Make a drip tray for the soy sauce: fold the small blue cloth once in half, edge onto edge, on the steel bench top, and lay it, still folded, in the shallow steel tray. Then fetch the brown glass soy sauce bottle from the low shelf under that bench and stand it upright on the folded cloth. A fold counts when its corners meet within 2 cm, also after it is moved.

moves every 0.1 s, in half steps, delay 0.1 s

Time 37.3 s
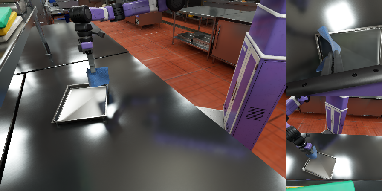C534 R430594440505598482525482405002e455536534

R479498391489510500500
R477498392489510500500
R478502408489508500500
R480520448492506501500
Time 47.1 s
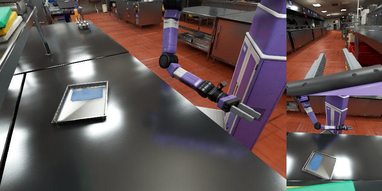C534 R616623379553502415417482448050e538611510

R501522502e505528502
R503532501e503538503
R500542500e499540498
R500552500e497542497
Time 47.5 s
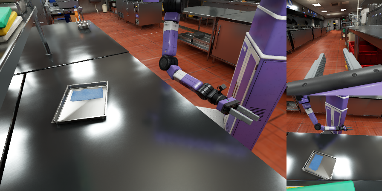C534 R616628379553502415417482448050e539616510

R500548500e499542498
R501544502e499542498
R501540502e500542500
R501540502e500542500
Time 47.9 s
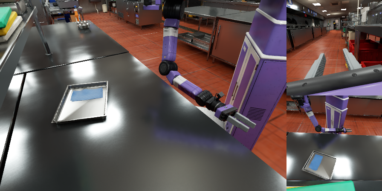C534 R616640379553502415417482448050e538625509

R501536502e501542502
R500536500e501542502
R501538502e500542500
R501540502e500542500
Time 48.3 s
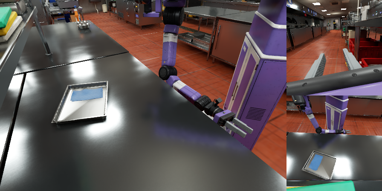C534 R616649379553502415417482448050e538634510

R500538500e500542500
R501540502e500542500
R501538502e500542500
R500538500e500542500
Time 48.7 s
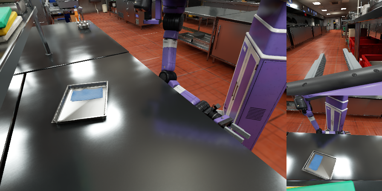C534 R616658379553502415417482448050e538643510

R500540500e500542500
R501538502e501542502
R501532502e503542503
R501522502e504542505
